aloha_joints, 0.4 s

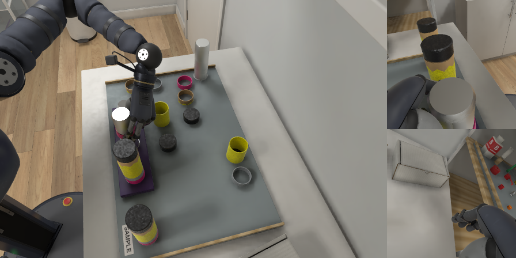R joints 90 57 -68 130 69 -95 68, 465 -197 253, 0 0 -100, 100 0 0, 96, tips 15 -12 123, 21 106 124, 4 106 125, -13 107 122, -28 104 102. L joints 31 92 -43 117 133 -67 -38, 324 295 128, -44 -25 -86, -50 86 1, 53, tips 15 -12 124, 24 -80 125, 6 -80 125, -10 -43 56, -22 -42 51. Torso joints 624. Base. Camera 604 -95 772, -11 56 -83, 98 22 2
[0.548, 1.599, -0.743, 2.034, 2.315, -1.164, -0.662, 0.55, 0.015, -0.012, 0.124, 0.024, -0.080, 0.125, 0.006, -0.080, 0.125, -0.010, -0.043, 0.056, -0.022, -0.042, 0.051, 1.574, 0.996, -1.181, 2.265, 1.208, -1.657, 1.187, 1.00, 0.015, -0.012, 0.123, 0.021, 0.106, 0.124, 0.004, 0.106, 0.125, -0.013, 0.107, 0.122, -0.028, 0.104, 0.102, 0.624, 0.000, 0.000, 0.000]

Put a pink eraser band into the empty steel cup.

[0.459, 1.502, -0.818, 1.947, 2.252, -1.101, -0.759, 0.40, 0.016, -0.025, 0.123, 0.023, -0.071, 0.124, 0.006, -0.075, 0.124, -0.010, -0.043, 0.056, -0.021, -0.041, 0.052, 1.574, 0.995, -1.181, 2.264, 1.208, -1.657, 1.187, 1.00, 0.015, -0.012, 0.123, 0.021, 0.106, 0.124, 0.004, 0.106, 0.125, -0.013, 0.107, 0.122, -0.028, 0.104, 0.102, 0.624, 0.000, 0.000, 0.000]
